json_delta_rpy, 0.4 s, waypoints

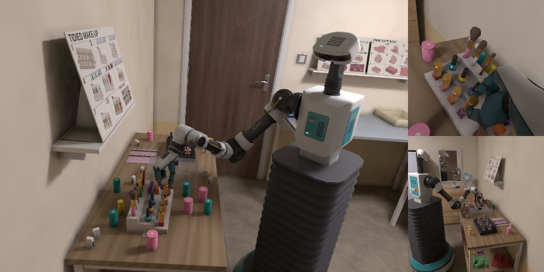R 572 -351 110, 9 24 -97, 97 -25 3, 8, tips 15 30 125, 15 60 126, 6 45 65, -10 42 57, -22 41 52. Base. Camera 1194 416 751, -67 -63 -39, -70 71 8

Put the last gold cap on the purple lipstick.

{"arm": {"position": {"x": 2.8, "y": 0.0, "z": -10.0}, "rotation": {"roll": 0.1, "pitch": 0.7, "yaw": 0.0}, "grip": 0.00, "thumb": {"thumb_x": 0.8, "thumb_y": 9.3, "thumb_z": -2.0}, "index": {"index_x": 1.0, "index_y": -8.7, "index_z": -2.5}, "middle": {"middle_x": -0.1, "middle_y": 0.0, "middle_z": -0.1}, "ring": {"ring_x": -0.1, "ring_y": 0.2, "ring_z": 0.0}, "little": {"little_x": 0.3, "little_y": 0.0, "little_z": -0.1}}}
